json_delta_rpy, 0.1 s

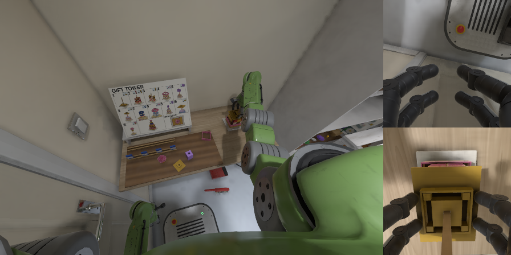R 620 -479 975, 0 0 -100, 100 0 0, 64, tips 18 -40 146, 18 40 147, -18 40 147, -18 -40 146. L 195 190 691, 0 0 -100, -98 -20 0, 21, tips 18 18 146, 18 -18 147, -18 -18 147, -18 18 147. Base. Head -14 53. Camera 104 -19 1620, 58 -14 -80, -24 -97 0

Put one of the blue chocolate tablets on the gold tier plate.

{"right": {"grip": 0.55}}
